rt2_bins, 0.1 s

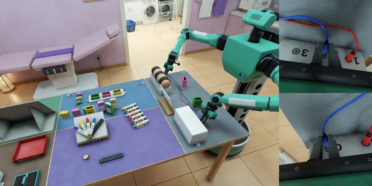R 584 -368 868, 34 -1 -94, 3 100 0, 13. L 603 277 869, 34 -1 -94, 2 100 -1, 13. Base. Camera 1194 844 1732, -20 -75 -63, -95 30 -5

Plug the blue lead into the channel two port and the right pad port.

0 130 128 128 128 128 128 255 130 128 128 128 128 128 255 128 128 128
